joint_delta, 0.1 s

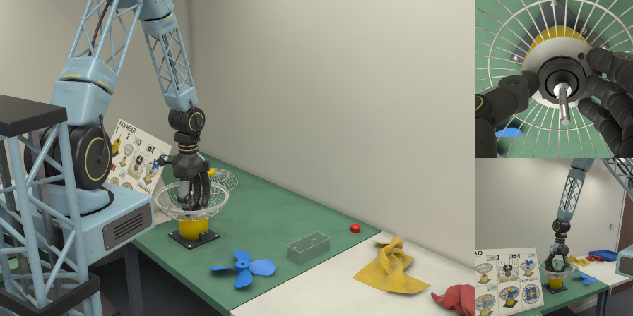R joints -17 35 -9 130 19 16 -27, 533 79 118, 0 0 -100, 95 32 0, 46, tips 0 -27 177, 30 40 178, 0 43 180, -30 40 178. Torso joints 604. Base. Camera -569 -858 807, 77 53 -35, 56 -83 -2

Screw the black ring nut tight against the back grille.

R480501480495531506557485t500533485i500500500m500472495r500500500 B500500500
